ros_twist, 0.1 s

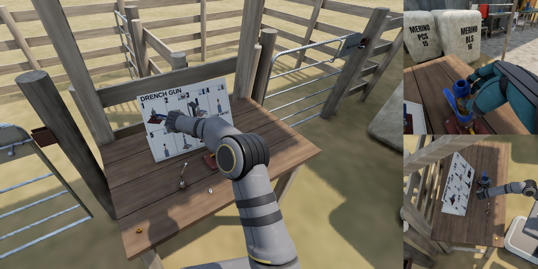R 592 -12 171, 58 -42 -70, -59 -81 -1, 17, tips 8 25 103, 21 56 106, 3 53 105. Base. Camera 21 148 710, 72 -11 -68, -15 -99 0

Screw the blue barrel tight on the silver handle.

twist: {linear: {x: 0.000, y: 0.000, z: 0.000}, angular: {x: -0.02, y: -0.01, z: 0.06}}
gripper: {position: 0.004}
thumb: {thumb_x: -0.040, thumb_y: -0.080, thumb_z: 0.020}
index: {index_x: 0.015, index_y: 0.071, index_z: 0.020}
middle: {middle_x: -0.001, middle_y: 0.030, middle_z: 0.010}
cmd_vel: {linear: {x: 0.000, y: 0.000}, angular: {z: 0.00}}
